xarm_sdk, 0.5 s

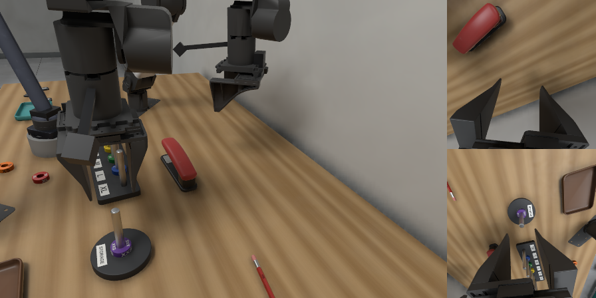R 327 -236 134, -2 3 -100, -79 -62 0, 50. L 386 114 142, 7 5 -100, 4 100 5, 75. Camera 528 -489 372, -18 85 -50, 97 25 6
right.set_servo_cartesian([327.2, -235.8, 133.6, -179.9, 2.2, -51.9])
right.set_gripper_position(566)
left.set_servo_cartesian([386.1, 113.5, 142.3, 177.0, 3.9, 177.7])
left.set_gripper_position(850)

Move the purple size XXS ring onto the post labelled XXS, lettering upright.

right.set_servo_cartesian([327.3, -235.7, 97.2, -179.8, 2.1, -51.9])
right.set_gripper_position(565)
left.set_servo_cartesian([386.1, 113.5, 142.3, 177.1, 4.0, 177.7])
